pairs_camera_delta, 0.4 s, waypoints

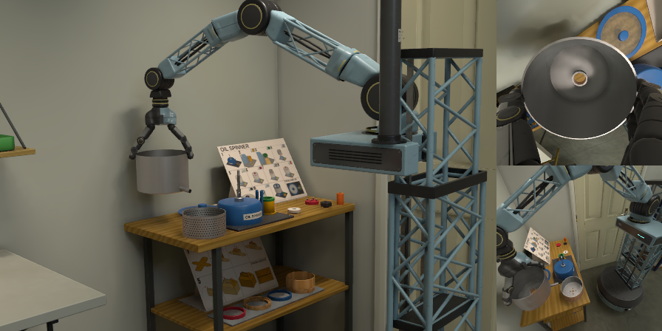R -316 -39 2338, 1 99 16, 98 -4 17, 152, tips 0 -106 168, 30 101 172, 0 105 169, -30 101 172. Camera 569, -2 -99 -15

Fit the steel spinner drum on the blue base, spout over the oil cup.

position x=+64 y=-56 z=-13 rotation rx=-0.2 ry=-21.7 rz=-4.0 thumb thumb_x=+0 thumb_y=+34 thumb_z=+14 index index_x=+0 index_y=-14 index_z=+6 middle middle_x=+0 middle_y=-19 middle_z=+9 ring ring_x=+0 ring_y=-17 ring_z=+7
